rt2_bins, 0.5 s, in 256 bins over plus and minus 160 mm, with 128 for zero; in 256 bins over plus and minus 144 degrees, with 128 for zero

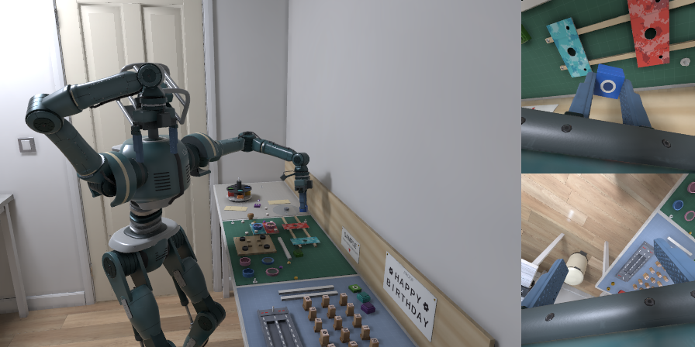R 333 -253 1312, 0 0 -100, 0 100 0, 110. L 400 506 933, 18 -15 -97, -24 95 -19, 31. Base. Camera 1144 -962 1551, -53 80 -27, 83 55 0

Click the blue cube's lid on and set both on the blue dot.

0 128 128 128 128 128 128 0 127 128 128 128 128 128 254 86 171 138
